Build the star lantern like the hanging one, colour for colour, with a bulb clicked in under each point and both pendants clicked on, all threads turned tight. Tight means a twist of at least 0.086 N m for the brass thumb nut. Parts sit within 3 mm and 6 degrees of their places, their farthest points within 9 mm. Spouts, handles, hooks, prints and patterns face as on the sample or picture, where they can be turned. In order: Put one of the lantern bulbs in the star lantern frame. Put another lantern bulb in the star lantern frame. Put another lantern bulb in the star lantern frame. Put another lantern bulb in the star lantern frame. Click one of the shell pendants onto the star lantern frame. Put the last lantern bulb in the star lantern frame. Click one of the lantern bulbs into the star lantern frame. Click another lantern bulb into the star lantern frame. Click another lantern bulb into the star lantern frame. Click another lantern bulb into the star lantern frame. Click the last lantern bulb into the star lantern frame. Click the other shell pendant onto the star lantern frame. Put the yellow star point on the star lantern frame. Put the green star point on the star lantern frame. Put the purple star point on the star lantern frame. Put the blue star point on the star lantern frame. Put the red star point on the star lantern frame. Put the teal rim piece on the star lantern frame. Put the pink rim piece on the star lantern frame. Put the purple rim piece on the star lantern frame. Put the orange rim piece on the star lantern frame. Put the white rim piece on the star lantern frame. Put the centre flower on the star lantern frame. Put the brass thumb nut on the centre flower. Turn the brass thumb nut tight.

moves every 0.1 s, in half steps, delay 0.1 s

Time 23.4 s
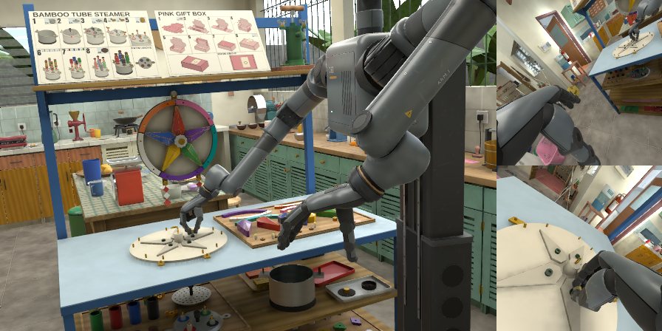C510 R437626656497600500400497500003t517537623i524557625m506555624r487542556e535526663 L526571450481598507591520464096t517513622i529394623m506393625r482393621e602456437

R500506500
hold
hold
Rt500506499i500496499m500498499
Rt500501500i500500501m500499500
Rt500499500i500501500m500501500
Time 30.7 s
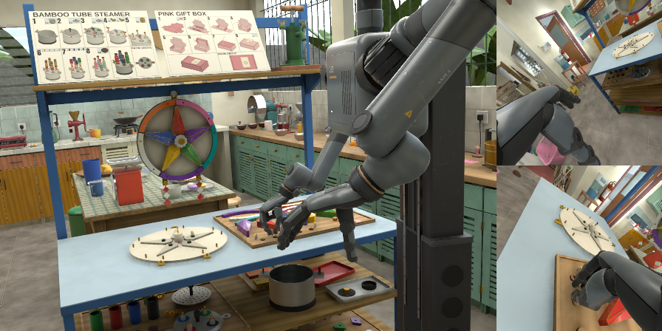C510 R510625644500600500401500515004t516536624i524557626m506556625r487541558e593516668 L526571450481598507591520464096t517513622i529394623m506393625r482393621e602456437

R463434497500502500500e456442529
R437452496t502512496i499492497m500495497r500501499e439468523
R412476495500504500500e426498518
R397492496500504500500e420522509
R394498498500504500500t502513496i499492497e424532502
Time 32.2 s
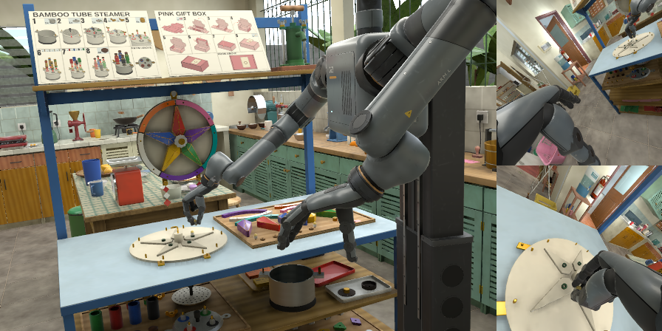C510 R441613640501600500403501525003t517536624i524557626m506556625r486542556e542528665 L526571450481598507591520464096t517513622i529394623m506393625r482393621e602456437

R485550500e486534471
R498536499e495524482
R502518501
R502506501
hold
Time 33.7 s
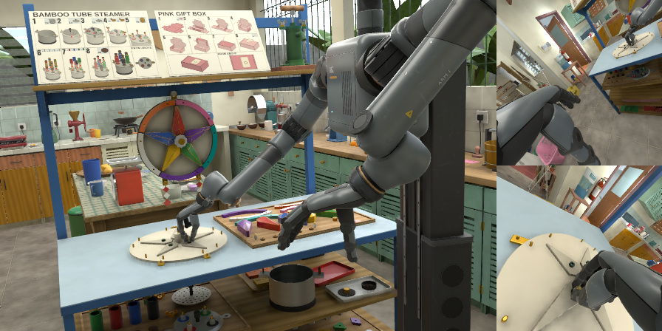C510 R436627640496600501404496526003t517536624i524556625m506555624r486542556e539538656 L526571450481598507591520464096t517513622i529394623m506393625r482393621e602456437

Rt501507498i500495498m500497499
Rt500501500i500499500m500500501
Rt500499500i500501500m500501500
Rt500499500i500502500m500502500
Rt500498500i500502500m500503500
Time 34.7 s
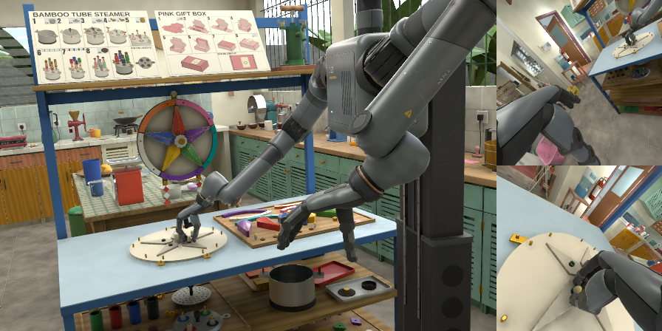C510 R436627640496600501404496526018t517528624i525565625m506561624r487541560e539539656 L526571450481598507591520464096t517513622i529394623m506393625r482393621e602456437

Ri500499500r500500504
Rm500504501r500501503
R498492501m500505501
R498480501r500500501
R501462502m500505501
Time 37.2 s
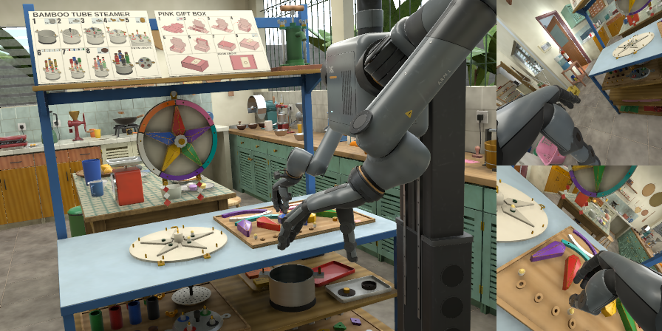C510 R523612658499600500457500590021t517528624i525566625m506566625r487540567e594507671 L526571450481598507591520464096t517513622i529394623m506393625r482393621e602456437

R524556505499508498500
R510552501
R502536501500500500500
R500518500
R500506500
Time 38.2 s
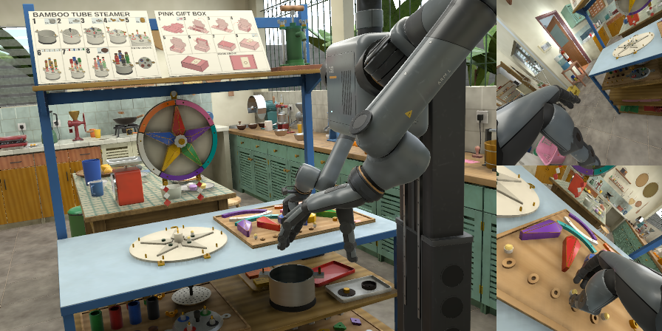C510 R529627659500600500464500593021t517528624i525566625m506566625r487540567e597517666 L526571450481598507591520464096t517513622i529394623m506393625r482393621e602456437

R502518501500500500500e494510498
R500510500
hold
hold
Rt500504500i500497500m500497500
Rt500506500i500495500m500495500
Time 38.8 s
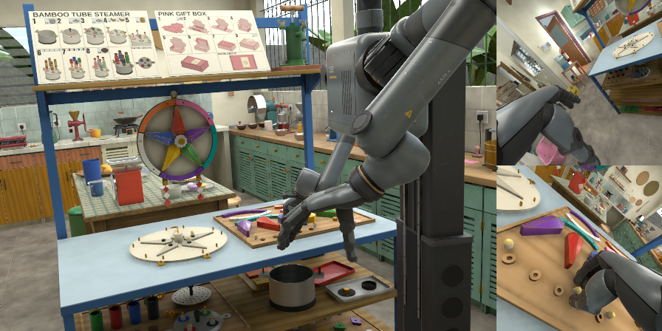C510 R529630659500600499464501593021t517528624i525566625m506566625r487540567e596520665 L526571450481598507591520464096t517513622i529394623m506393625r482393621e602456437

Rm500495500
Rt500506500i500495500m500494500
Rt500505500i500495500m500494500
Rt500505500i500495500m500494500
Rt500502499i500499499m500499499
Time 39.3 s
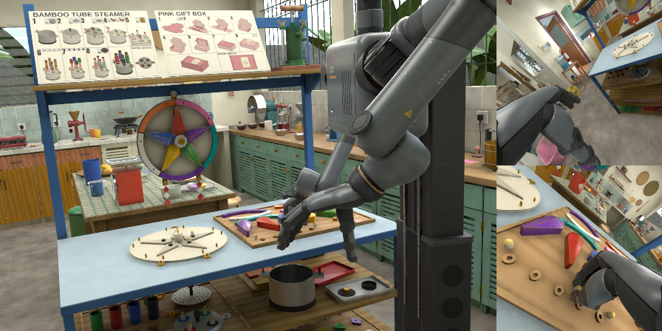C510 R529630659500600499464501593006t517535624i525559625m506558625r487540567e596520665 L526571450481598507591520464096t517513622i529394623m506393625r482393621e602456437

Rt501507497i500498498m500498498r500500499
R500500500t501512495i500496498m500496497r500500497
Rt502515495i499493498m500494497
Rt501513496r500500497
Rr500500497
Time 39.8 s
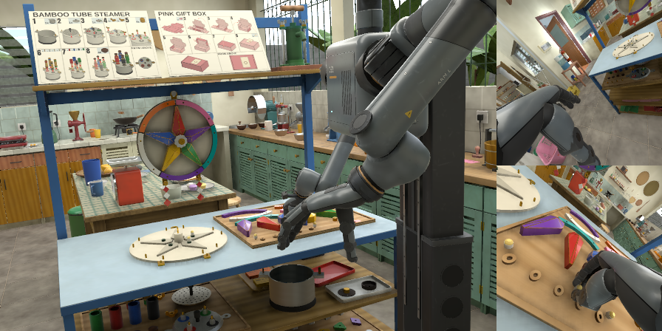C510 R529630659500600499464501593004t517538623i525559625m506557624r487540564e596520665 L526571450481598507591520464096t517513622i529394623m506393625r482393621e602456437

Rt501511496r500500497
Rr500500497
hold
Rr500500497
R500496500
R500486500
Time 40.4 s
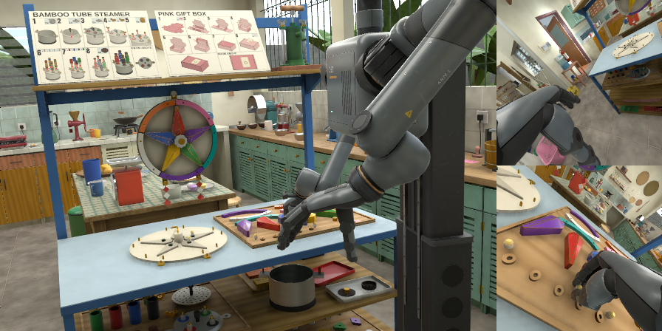C510 R529630659500600499464501593004t517538623i525559625m506557624r487540560e596520665 L526571450481598507591520464096t517513622i529394623m506393625r482393621e602456437

R500472500r500501499
R498448501
R494428500e498440522
R477428499500496500500r500501499
R454440501500492500500
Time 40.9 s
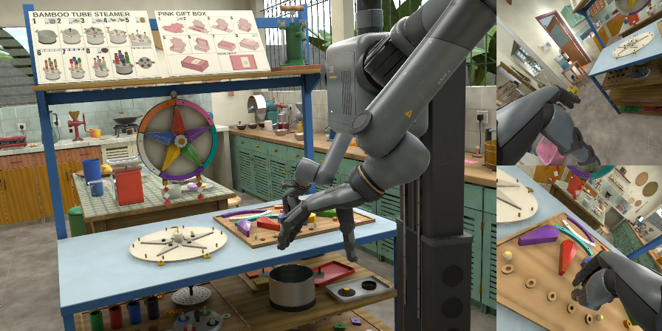C510 R529619659500600499464501593004t517538623i525559625m506557624r487541558e597511668 L526571450481598507591520464096t517513622i529394623m506393625r482393621e602456437

R426464503500486500500e459490517
R405486503500482500500e445512517
R394496504500482500500e440526513
R392498505500482500500e439530509
R394500504500480500500e440530505
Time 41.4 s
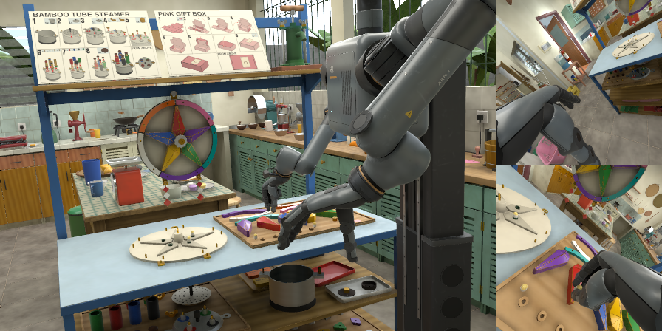C510 R508611660500600499452501588004t517538623i525559625m506557624r487542557e585509673 L526571450481598507591520464096t517513622i529394623m506393625r482393621e602456437

R395500502500480500500e439532501
R395498502500482500500e440532497
R394498504500482500500e439532494
R394500504499480502500e438530492
R394500504499480502500e437530487
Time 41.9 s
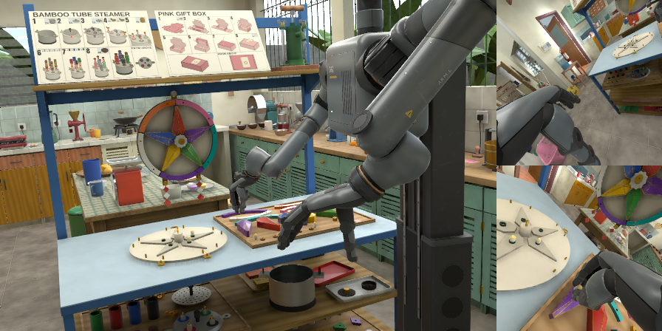C510 R479610661500600499437501578004t517538623i525559625m506557624r487542557e568518673 L526571450481598507591520464096t517513622i529394623m506393625r482393621e602456437

R394500504502482501500e436530483
R395500502502482501500
R395498502499480502500
R394498504499480502500
R396500505499482502500
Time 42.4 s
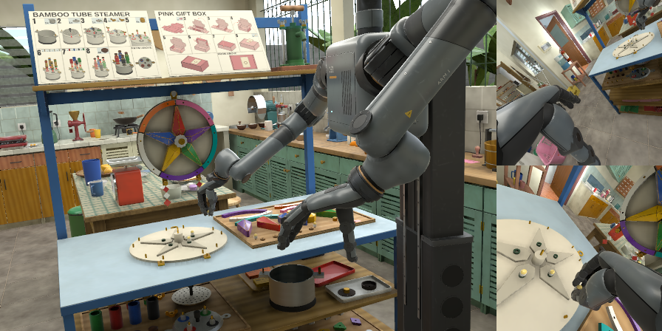C510 R450611661500600500424500565003t517538623i525559625m506557624r487542557e550527668 L526571450481598507591520464096t517513622i529394623m506393625r482393621e602456437

R399502503499482502500
R410516502500484500500
R426532503500486500500
R451546502
R477554501501496502500
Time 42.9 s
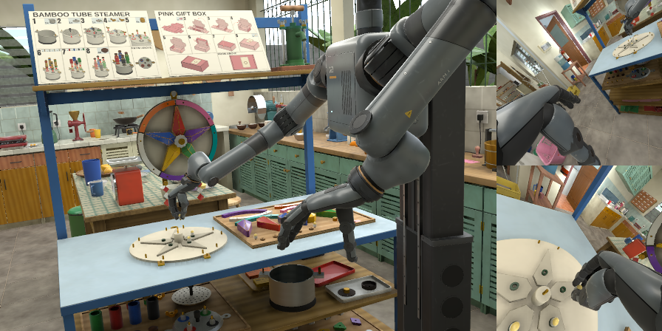C510 R425614662501600499415501552003t517538623i525559625m506557624r487542557e530533656 L526571450481598507591520464096t517513622i529394623m506393625r482393621e602456437

R496546501e481516473
R504530501
R504514501
hold
hold
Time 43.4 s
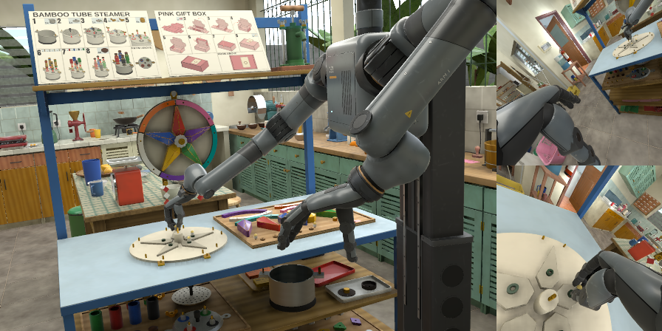C510 R421623662500600500414500550003t517538623i525559625m506557624r487542557e525537649 L526571450481598507591520464096t517513622i529394623m506393625r482393621e602456437

hold
R500504500
R502508501501500502500t501511497i499492497r500501500
R502512501503500505500
R504516501503500505500
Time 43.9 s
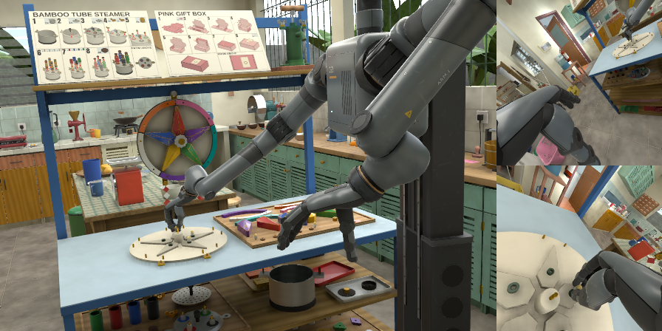C510 R422625662498600501414498550004t517538623i525558624m506557624r486543557e525537648 L526571450481598507591520464096t517513622i529394623m506393625r482393621e602456437

R502514499
R500510500
hold
hold
hold
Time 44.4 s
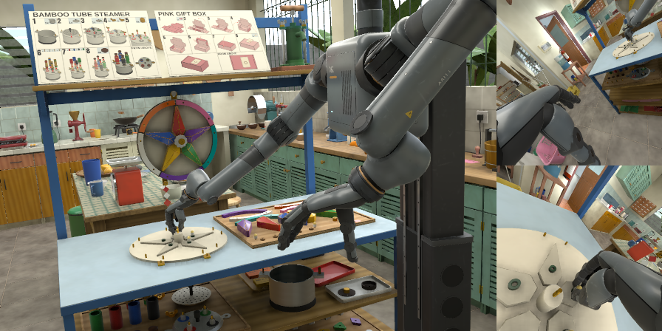C510 R422627662497600502414496550004t517537624i524558624m506557624r486543557e525539647 L526571450481598507591520464096t517513622i529394623m506393625r482393621e602456437

Rt501506498i500497499m500498499
Rt500501500i500501500m500500501
Rt500499500m500501500
Rt500499500i500502500m500502500
Rt500498500i500502500m500503500
Rt500498500i500503500m500503500
Rt500492499i501506500m500506500r500499504
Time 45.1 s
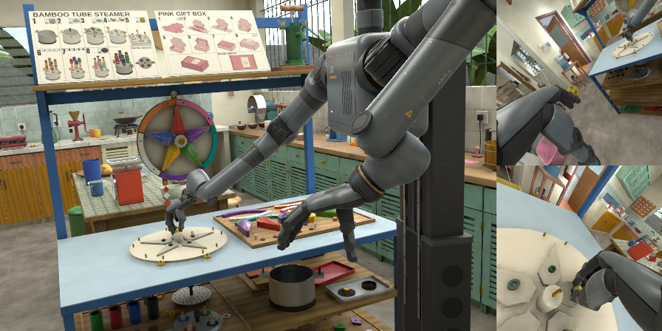C510 R422627662497600502414496550008t517535624i525560624m506559624r486543557e525539647 L526571450481598507591520464096t517513622i529394623m506393625r482393621e602456437

Rt500494499i500504500r500499505
Rr500499505
Rt500499500r500499505
Rr500499504
Rr500499504
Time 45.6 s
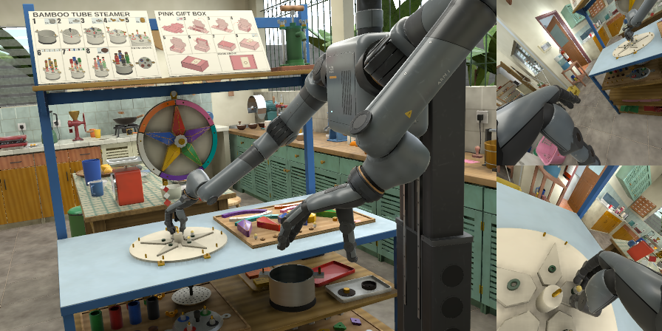C510 R422627662497600502414496550020t516528623i525565624m506565624r487542562e525539647 L526571450481598507591520464096t517513622i529394623m506393625r482393621e602456437

R500492500
R500480500
R504460501
R509438498500498500500
R520434496500490500500
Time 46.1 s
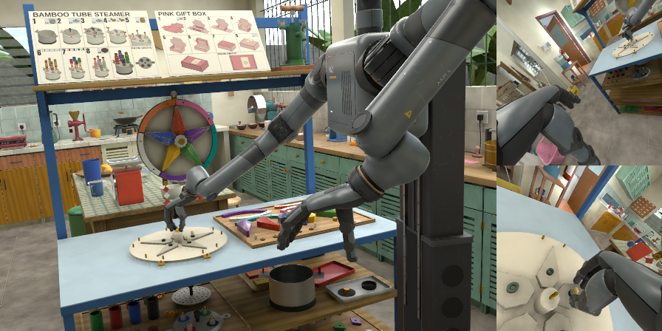C510 R422623662497600502414496550020t516528623i525565624m506565624r487541566e527537650 L526571450481598507591520464096t517513622i529394623m506393625r482393621e602456437

R538450492498482499500
R556470487499476498500
R568488483501468498500
R577498481499464498500e555454546
R581500480499464498500e552448543
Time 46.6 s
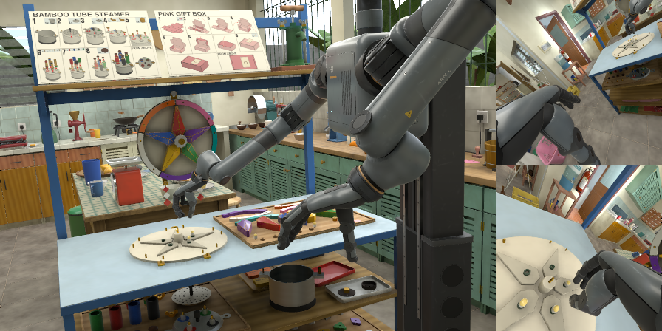C510 R433611660497600501406496534020t516528623i525565624m506565624r487541566e540528664 L526571450481598507591520464096t517513622i529394623m506393625r482393621e602456437

R581502480498464499500
R582502478498462499500
R579500480499462498500
R579502480499462498500
R581502480499462498500
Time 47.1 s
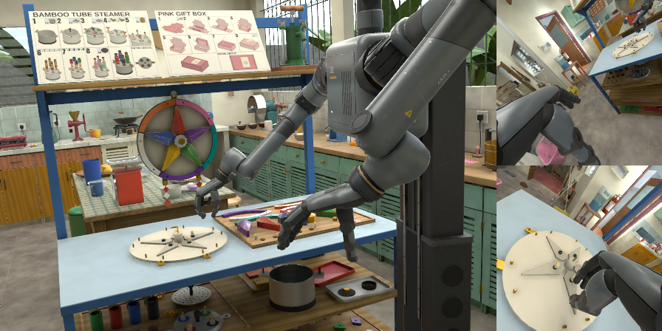C510 R455611654498600500400498500020t516528623i525565624m506565624r487541566e554515673 L526571450481598507591520464096t517513622i529394623m506393625r482393621e602456437

R580500482499464498500
R580500482499464498500
R579502482499464498500
R577502479501464498500
R577500481500464500500
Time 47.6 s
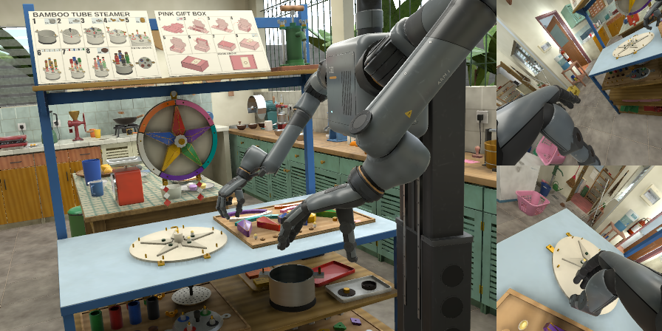C510 R477611649499600500406499465020t516528623i525565624m506565624r487541566e563504676 L526571450481598507591520464096t517513622i529394623m506393625r482393621e602456437

R567510485498468499500
R554530487499476498500
R538546491501484498500
R520556496500490500500
R507552498
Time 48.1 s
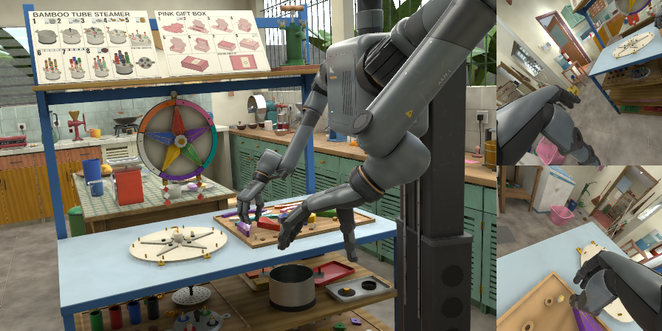C510 R494617645500600500418500443020t516528623i525565624m506565624r487541566e569503676 L526571450481598507591520464096t517513622i529394623m506393625r482393621e602456437

R502536499
R500520500
hold
hold
hold
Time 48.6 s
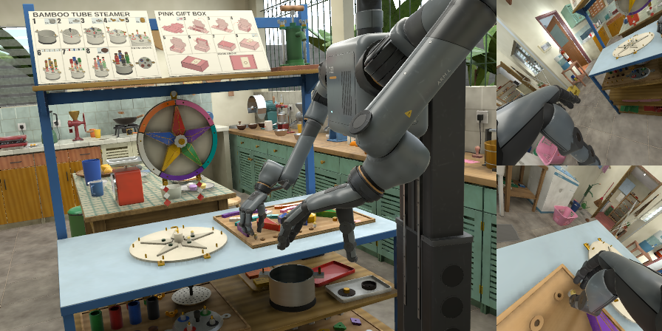C510 R495626644500600500419499441020t516528623i525565624m506565624r487541566e569511675 L526571450481598507591520464096t517513622i529394623m506393625r482393621e602456437

hold
R502510501501500498500
R504518501
R504520501
R501518498
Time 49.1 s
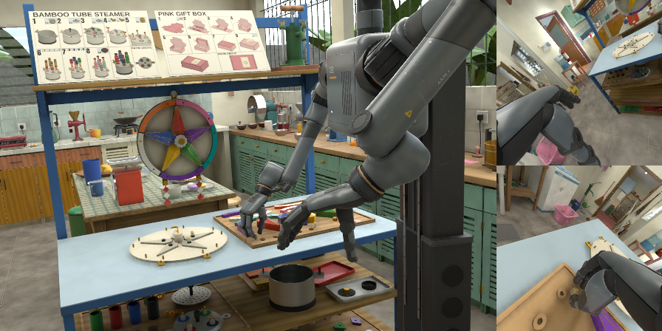C510 R495628644501600500419500441020t516528623i525565624m506565624r487541566e568512675 L526571450481598507591520464096t517513622i529394623m506393625r482393621e602456437

R501512498
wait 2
Rt500502500i500498500m500497500
Rt500505500i500496500m500495500
hold
Rt500504500i500496500m500495500
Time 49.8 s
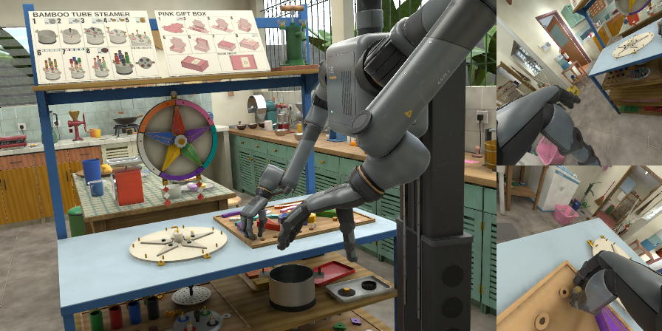C510 R495630644501600500419500441016t517530623i525563624m506563625r487541566e568515674 L526571450481598507591520464096t517513622i529394623m506393625r482393621e602456437

Rt500504500i500496500m500495500
Rt500504500i500496500m500495500
Rt500504500i500496500m500495500
Rt501500500i500499500m500499500
Rt501505498i500498499m500498498
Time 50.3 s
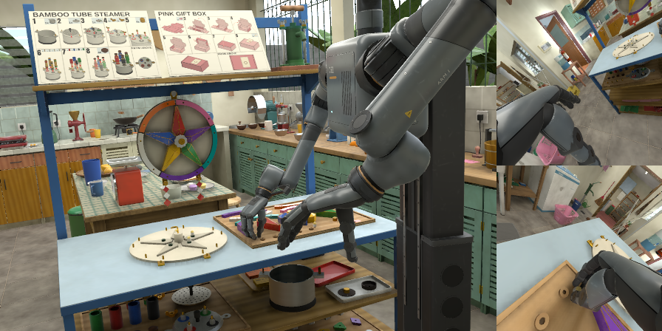C510 R495630644500600500419500441006t517534624i524558625m506556625r487541566e568514674 L526571450481598507591520464096t517513622i529394623m506393625r482393621e602456437

Rt501511496i500496498m500496497r500500497
Rt501514495i500494498m500494497
Rt501512496r500500497
R500498500r500500497
Rr500500497
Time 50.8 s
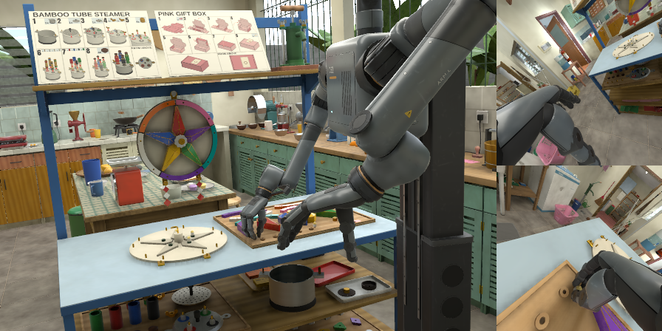C510 R495630644501600500419500441004t517537623i524558624m506556624r487541563e568515674 L526571450481598507591520464096t517513622i529394623m506393625r482393621e602456437

hold
Rr500500497
R500498500
R500486500
R500472500r500501498
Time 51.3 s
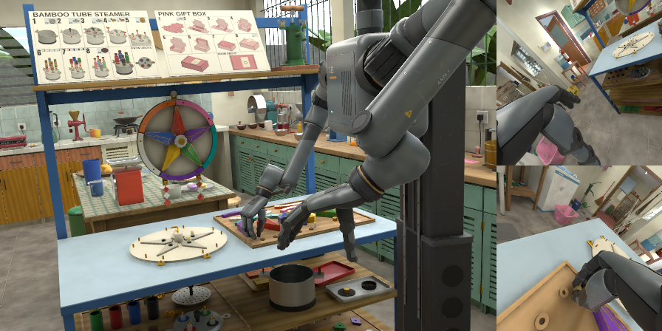C510 R495629644500600500419500441004t517537623i524558625m506556624r487541559e568514674 L526571450481598507591520464096t517513622i529394623m506393625r482393621e602456437

R499448502
R492428500
R472428496r500501499
R450440491500502500500
R424464490500504500500
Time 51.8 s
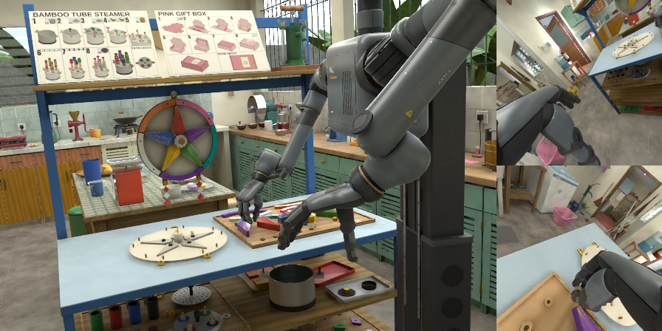C510 R491614644500600500419500441004t517537623i524558625m506556624r487542557e567501677 L526571450481598507591520464096t517513622i529394623m506393625r482393621e602456437

R405486490500504500500
R394496491499504502500e422518489
R392498491499506502500e425528484
R395500489
R393498487500504500500
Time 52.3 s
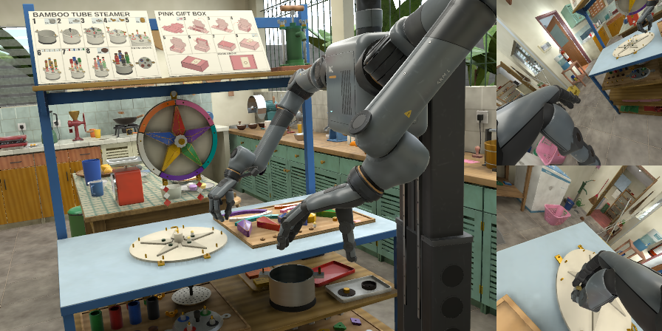C510 R465611641500600500417500445004t517537623i524558625m506556624r486542557e548502675 L526571450481598507591520464096t517513622i529394623m506393625r482393621e602456437

R391496486500506500500
R391496486499506502500
R393498487499504502500
R395500487499504502500
R403510490499504502500
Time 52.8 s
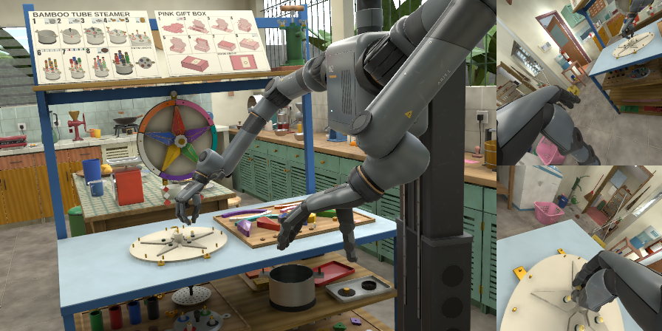C510 R436611638500600500415500448004t517537623i524558625m506556624r486542557e525507665 L526571450481598507591520464096t517513622i529394623m506393625r482393621e602456437

R417528490500504500500
R443544494
R470554497501502502500t500510497i500493498
R491546502
R501530502
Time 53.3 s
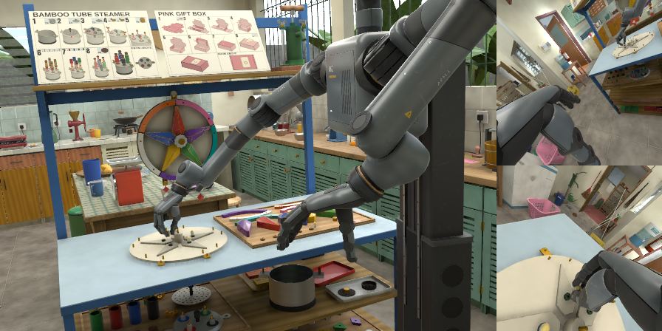C510 R420621635500600499413500450004t516536623i524558625m506556624r486542557e512521648 L526571450481598507591520464096t517513622i529394623m506393625r482393621e602456437

R501514502
hold
hold
hold
hold
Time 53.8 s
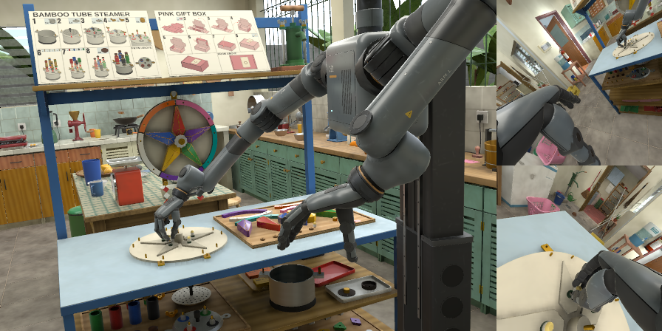C510 R420623636500600499413499450004t516536623i524557625m506555624r486542557e512526645 L526571450481598507591520464096t517513622i529394623m506393625r482393621e602456437

hold
R502502501
hold
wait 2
R500502500
R502506501499500502500
